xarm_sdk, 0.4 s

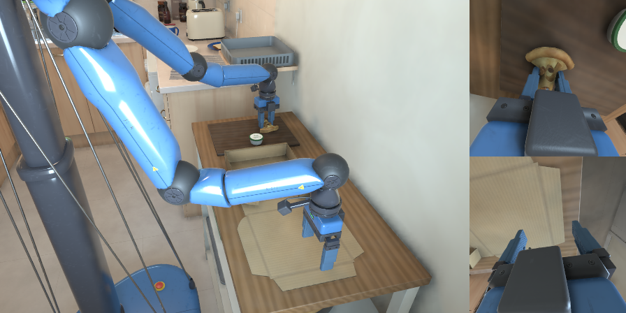R 512 -362 81, 0 0 -100, 0 -100 0, 94. L 618 369 26, 0 0 -100, -99 -16 0, 34. Base. Camera 197 -880 717, 19 82 -54, 97 -23 -1
right.set_servo_cartesian([512.1, -361.8, 80.5, 180.0, 0.0, 0.0])
right.set_gripper_position(850)
left.set_servo_cartesian([617.8, 369.1, 26.0, 179.8, 0.1, -80.6])
left.set_gripper_position(311)
base.move(0.0, 0.0, 0.0)

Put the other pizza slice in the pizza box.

left.set_servo_cartesian([617.8, 369.0, 26.0, 179.9, 0.1, -80.6])
left.set_gripper_position(305)
base.move(0.1, 0.1, 0.0)
